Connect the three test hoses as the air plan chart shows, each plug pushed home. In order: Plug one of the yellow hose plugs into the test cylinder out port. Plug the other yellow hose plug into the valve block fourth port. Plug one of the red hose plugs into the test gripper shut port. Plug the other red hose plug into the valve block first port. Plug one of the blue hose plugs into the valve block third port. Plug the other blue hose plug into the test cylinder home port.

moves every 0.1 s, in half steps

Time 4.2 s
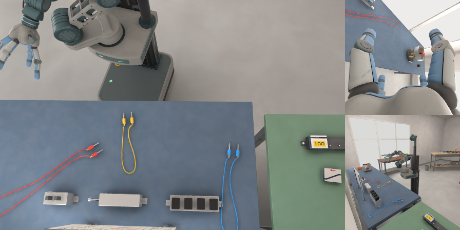C572 R340741380452547426412478543161t500407658i593500658m500593658r407500658e425737457

Rt500501500i499500500m500499500r501500500
Rt500514501i495500500m500495500r505500500
Rt500536506i474500507m500474507r526500507
Rt500551503i472500506m500472506r528500506
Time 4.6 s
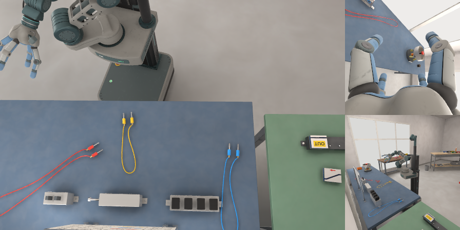C572 R340741380452546426412478543128t500432662i579500662m500579662r421500662e425737457

Rt500548497i475500504m500472505r528500505
Ri484500500m500471501r529500501
Ri488500499m500473499r529500499
Ri489500499m500479498r528500497
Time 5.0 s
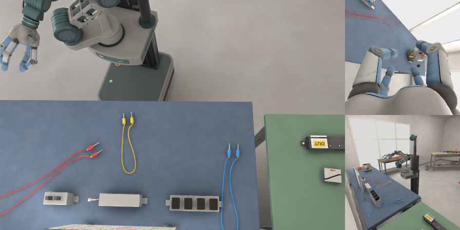C572 R340741380452546426412478543055t500471658i557500663m500545664r456500664e425737457

Ri490500497m500485496r528500494
Ri491500497m500489496r527500492
Ri492500497m500491496r526500490
Ri492500497m500494497r524500488
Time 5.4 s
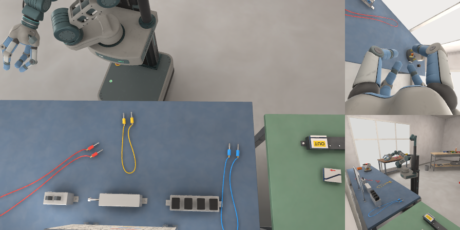C572 R340741380452546426412478543041t500471658i546500660m500531659r489500655e425737457

Rm500496498r523500486
Rr522500484
Rr520500482 B502500504
Rr516500483 B507500516
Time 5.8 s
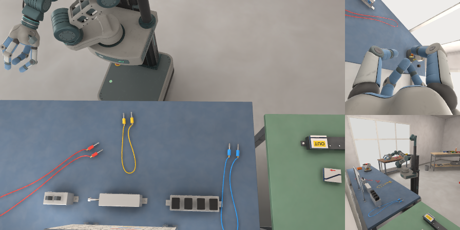C572 R340741380452546425412478543039t500471658i542500658m500529658r512500638e425737457

Rr511500486 B513500533
Rr506500488 B519501548
R502500497r503500490 B524501559
Rr502500491 B527502565
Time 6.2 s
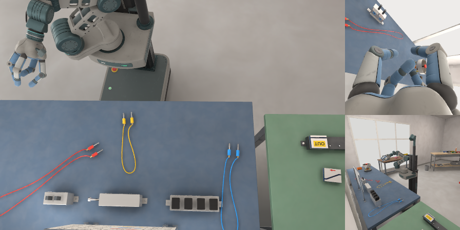C572 R353741360465546419407478528039t500471658i542500658m500529658r523500620e425737451

Rr502500491 B529502568
Rr501500491 B529502568
Rr501500491 B527502564
Rr500500491 B524501557
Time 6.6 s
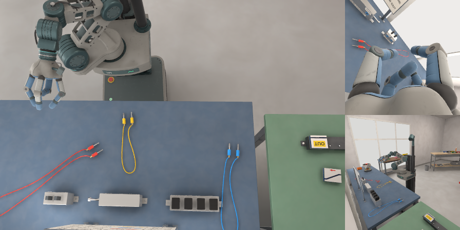C572 R376741338482547413403478508038t500471658i542500658m500529658r525500610e427737442

Rr500500491 B519501545
Rr499500491 B514501532
Rr499500493 B507500518
R499500502
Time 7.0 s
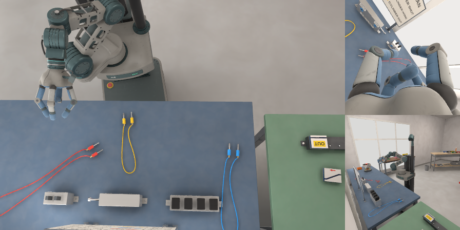C572 R386741330489547412402478500038t500471658i542500658m500529658r524500600e429737437

hold
R499500502
R498500499
hold
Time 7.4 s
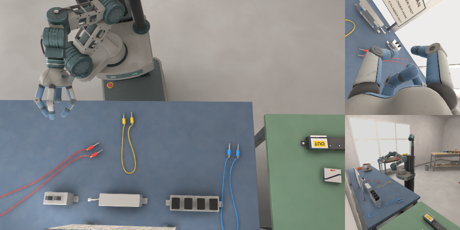C572 R385741331489547412402478501038t500471658i542500658m500529658r524500599e429737438

hold
hold
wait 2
R501502498503496499500
R502506497506490502500
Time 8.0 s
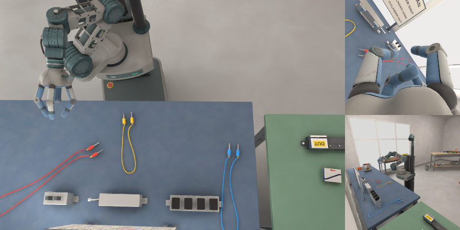C572 R385741331490547412402478499038t500471658i542500658m500529658r524500599e428736438

R502508497508484503500e469470506
R506510495511480502500e457462507
R507514493513476502500e446454505
R510518492515470503500e440448500
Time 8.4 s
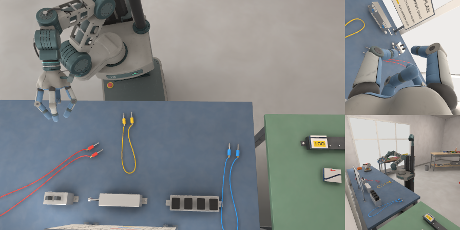C572 R387743329501554416404477484038t500471658i542500658m500529658r524500599e419728438

R512522493517466504500e431444494
R514528493518462505500e423442489
R520534492518458505500e416442482
R524538492517454504500e413446472
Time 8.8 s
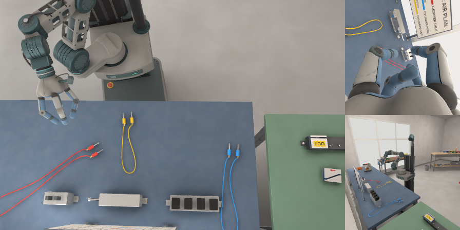C572 R390749328521565427413478455038t500471658i542500658m500529658r524500599e403716436

R529542496517450504500e413450460
R533548498517448504500e414456452
R538554501515448503500e420464443
R542558506514448500500e427472436
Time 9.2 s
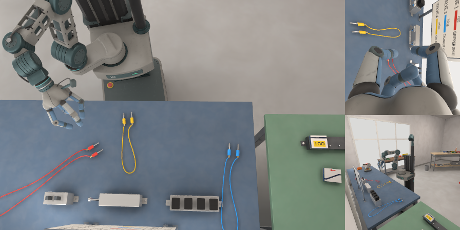C572 R398760328543573448437483424038t500471658i542500658m500529658r524500599e386706426

R545560511514446500500e435482432
R549564517512448501500e445492429
R549564521511450498500e456500429
R548562525509452497500e465506430
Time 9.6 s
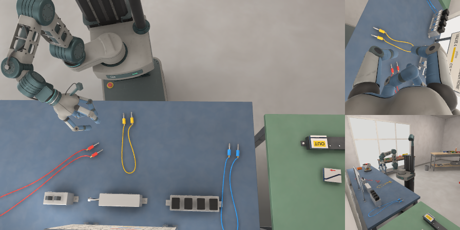C572 R407772332557577471466490406038t500471658i542500658m500529658r524500599e374704411

R546562529508456496500e474512434
R542558531508462496500e483518443
R537550530508466496500e490520450
R533544530505470496500e495520458
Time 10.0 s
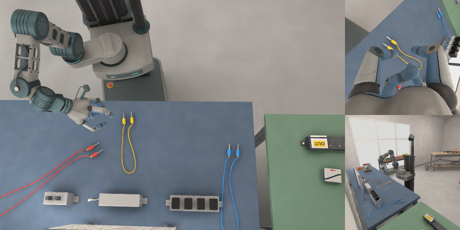C572 R418786339565576498500497400038t500471658i542500658m500529658r524500599e370707398

R526538525505476496500e498516464
R520528521504482498500e499514473
R513518513501488498500
R507510507501494498500
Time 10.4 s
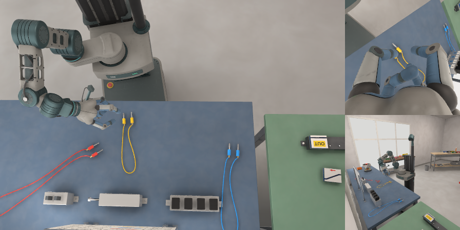C572 R422792344566575509514500401038t500471658i542500658m500529658r524500599e370710393

hold
R500500500
hold
hold
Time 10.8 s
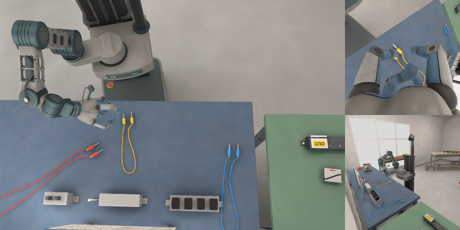C572 R423792345566574510515500401038t500471658i542500658m500529658r524500599e370711392

Rt500509500i485500500m500491500
hold
hold
hold
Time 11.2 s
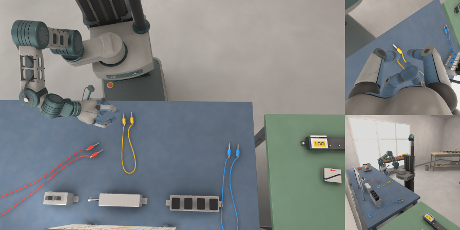C572 R423792345566574510515500401022t500480658i528500658m500521658r524500599e370711392

hold
hold
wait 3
R505502496499492502500
R507504493499482502500
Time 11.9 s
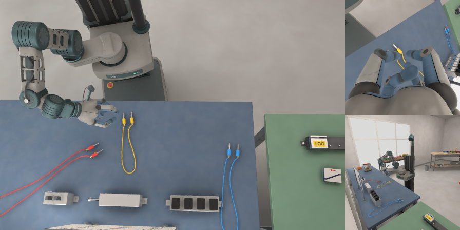C572 R423793344565575512519500402021t500480658i527500658m500520658r524500599e370711391

R512506489499472502500
R515506486497466501500
R517506485497464501500
R517508485498462503500
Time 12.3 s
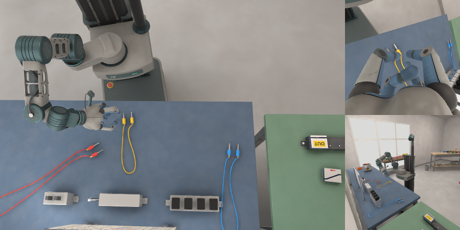C572 R426794342560576527542498409021t500480658i527500658m500520658r524500599e372715380

R517508485498462503500
R517506485496462502500
R515506486496462502500
R516508487499462502500e539514439
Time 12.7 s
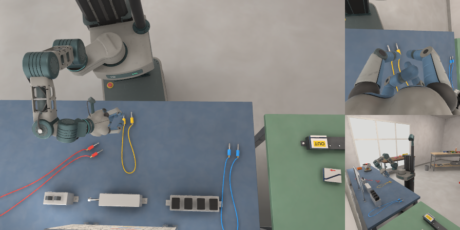C572 R429796339549577540566497425021t500480658i527500658m500520658r524500599e378719366

R517508485499464502500e545508441
R520508485498464503500e550506447
R518506488496462502500e554506449
R518506488496462502500e556506453
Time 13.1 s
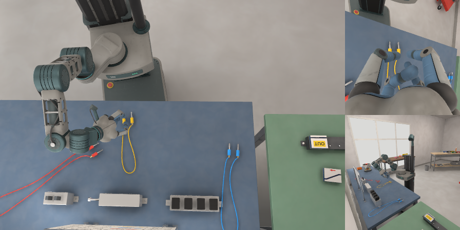C572 R433797336535579551584497446021t500480658i527500658m500520658r524500599e388721355

R519506486498462503500e562504458
R519506486498462503500e569500462
R518508488498462503500e573498470
R518508488498462503500e578500478
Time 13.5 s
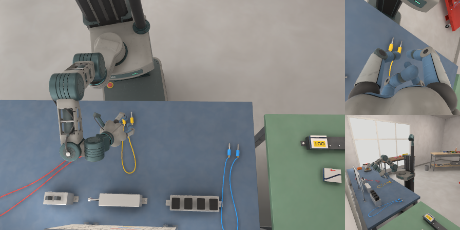C572 R436799334519580557596498471021t500480658i527500658m500520658r524500599e402721347

R516506487498462503500e582504486
R519508486496462502500e584504494
R518508488495464504500e578500507
R515506488497466505500e554500505
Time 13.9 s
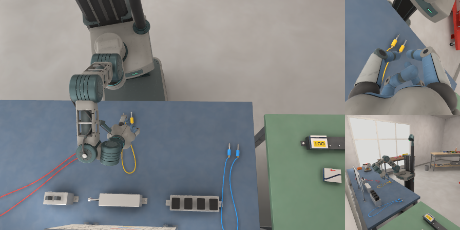C572 R439800331504581558600498495021t500480658i527500658m500520658r524500599e419722345

R511508491498476503500e508510484
R503514499499488502500e472522474
R497518508500496500500
R501518513500498500500
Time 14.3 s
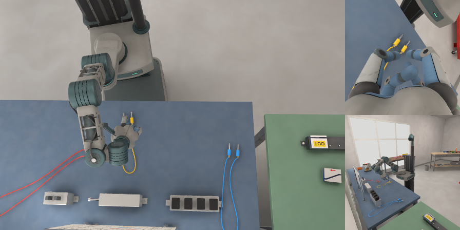C572 R440804332496582557600500508021t500480658i527500658m500520658r524500599e417725341

R504510508498498499500
R499504502
hold
hold
hold
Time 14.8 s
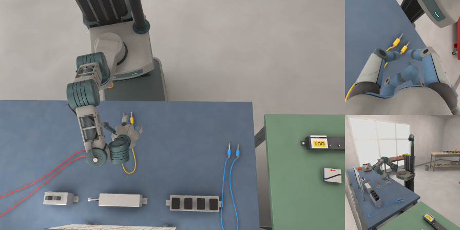C572 R440805332496582557600500508021t500480658i527500658m500520658r524500599e415727341

R501502503502500501500
R500518517506498502500e496506502
R500534532512498501500e488512504
R495542540514498500500e487514505
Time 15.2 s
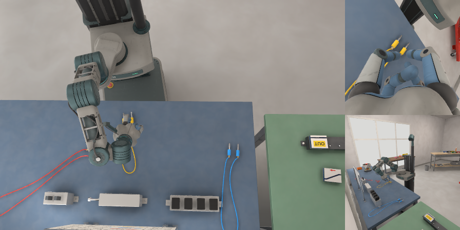C572 R440807335494580559600500509021t500480658i527500658m500520658r524500599e414728341

R497542537512498501500e492514504
R499536526507498500500e496512502
R500526514503498499500e493514503
R498522506
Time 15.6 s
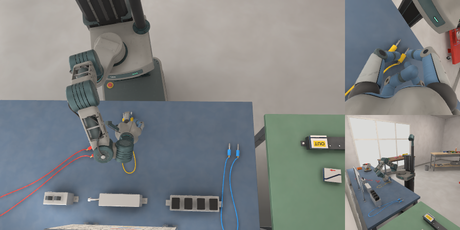C572 R439815341493575565599500511021t500480658i527500658m500520658r524500599e413731342

R501520503
R502512501
R500504500
hold
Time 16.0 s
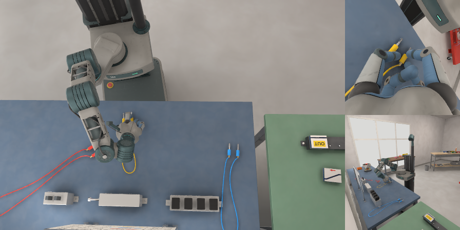C572 R439819342493575565599500511020t500480658i527500658m500520658r524500599e412733342

Rt500499500
R500500500
hold
hold
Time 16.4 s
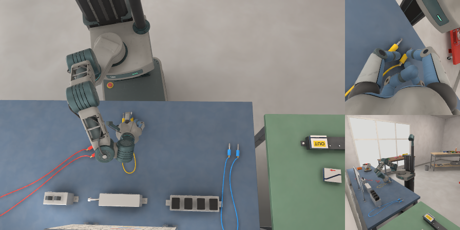C572 R439819342493575565599500511021t500480658i527500658m500520658r524500599e412733342

R500504500
R500506500
hold
R500506500t500501500m500501500
Rm500501499
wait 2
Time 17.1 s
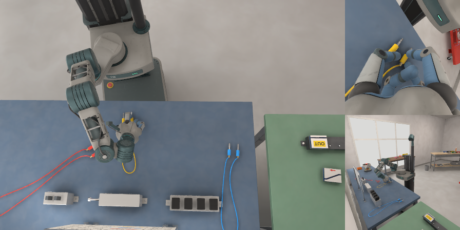C572 R439819342493575565599500511021t500481657i527500658m500521657r524500599e412733342

Rt500499501
Rm500500501
hold
Rt500507501i505500499m500495500
Rm500495500
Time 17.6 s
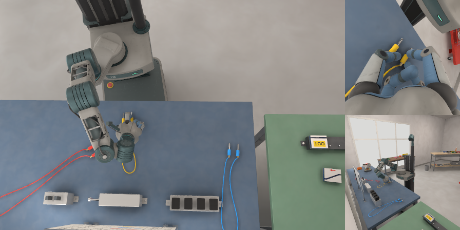C572 R439819342492575565599500511016t500483658i529500657m500518657r524500599e412733342

Ri505500499m500495500
Rt500507500i507500500m500493498
Rt500508499m500492497
Rt500509498m500491496
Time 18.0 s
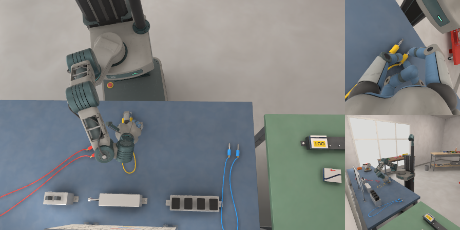C572 R439819342492575565599501511008t500488660i536500657m500515657r524500599e412733342

Rt500509496
Rt500507495
Rt500501497
Rt500498498
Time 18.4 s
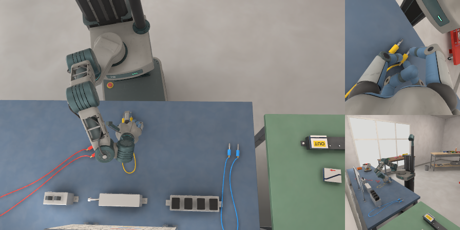C572 R439819342492575565599500511008t500487658i537500657m500514657r524500599e412733342

Rt500498497
Rt500501497
Rt500504498
Rt500508499
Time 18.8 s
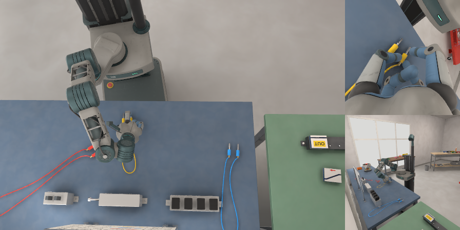C572 R439819342493575565599500511008t500485656i537500657m500512656r524500599e412734342

R499504497500502500500t500502500
R501504496501510498500m500493497
R500506493504518498500t500500499
R501506488507524497500
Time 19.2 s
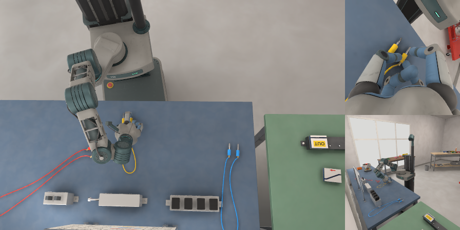C572 R439819341499574567600500502008t500485657i537500657m500512656r524500599e411733341

R502504487507528497500
R499506487507530497500m500494497
R498506489507532497500
R499506487509532497500
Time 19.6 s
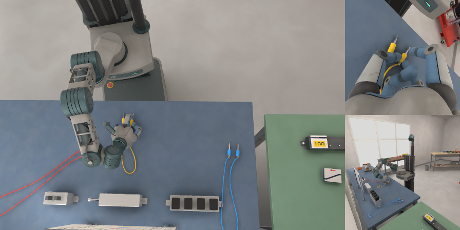C572 R439819339515570570598499480008t500484657i537500657m500511656r524500599e407734337

R500506486509532497500
R500506486507532497500m500495498
R499506487507532497500t500503499m500496498
R499506487507532497500t500502499
